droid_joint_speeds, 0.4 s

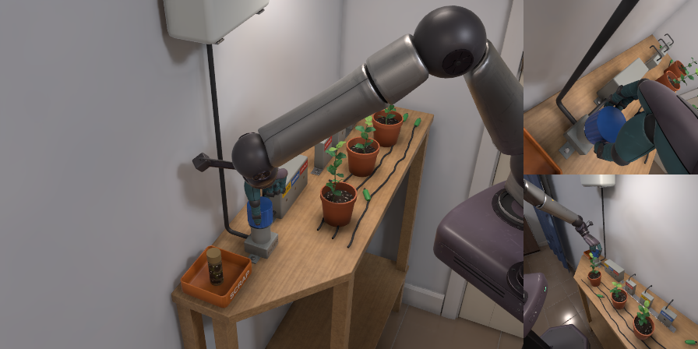R joints -72 42 -17 85 -28 63 115, 408 385 111, 0 0 -100, 75 -66 0, 48, tips 15 14 124, 24 77 126, 6 78 126, -10 43 56, -22 41 51. Torso joints 688. Camera -359 847 851, 69 -42 -59, -55 -84 -4

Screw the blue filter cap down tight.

[0.00, 0.00, 0.00, 0.00, 0.00, 0.00, 0.00, 0.37, 0.000, -0.010, 0.000, -0.002, 0.020, 0.000, 0.000, 0.015, 0.001, 0.000, -0.003, 0.014, 0.000, -0.004, 0.011, 0.000]
